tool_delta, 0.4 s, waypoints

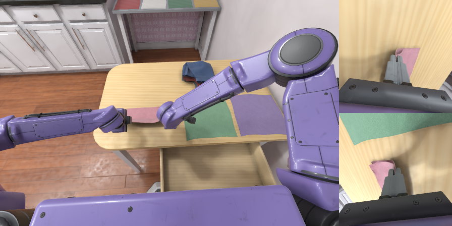R 0 589 334, -2 90 44, 4 44 -90, 2. L -207 589 320, -3 90 44, -5 -44 90, 3. Base. Head -3 58. Camera 1433, 0 85 53, 100 0 0

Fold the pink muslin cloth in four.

R500540502515500500499 L500459502485500500499
